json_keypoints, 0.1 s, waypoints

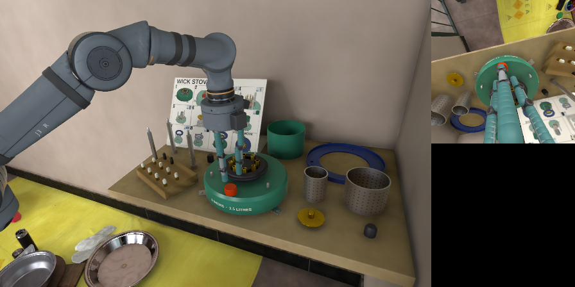R 632 -270 135, -1 -1 -100, -51 86 0, 38. Base. Camera 123 -539 523, 76 45 -46, 46 -88 -11
{"arm": {"points": [633.1, -268.6, 255.1, 646.9, -294.3, 135.2, 617.5, -244.9, 135.0]}, "base": [0.0, 0.0, 0.000]}

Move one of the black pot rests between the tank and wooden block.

{"arm": {"points": [633.0, -268.4, 254.0, 647.0, -293.8, 134.1, 617.1, -244.7, 134.0]}, "base": [0.1, -27.1, 0.000]}
